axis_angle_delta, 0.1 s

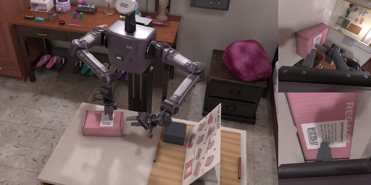R 481 82 90, -2 5 -100, -92 -40 0, 0. L 537 243 178, 3 -92 -39, 35 -36 87, 48. Base. Camera 1705 836 1450, -70 -33 -63, -43 90 1

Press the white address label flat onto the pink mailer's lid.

right position: -0.1 0.0 0.1; rotation: -0.73 0.68 0.04 0.1; gripper: 4.0
left position: 0.0 0.0 0.0
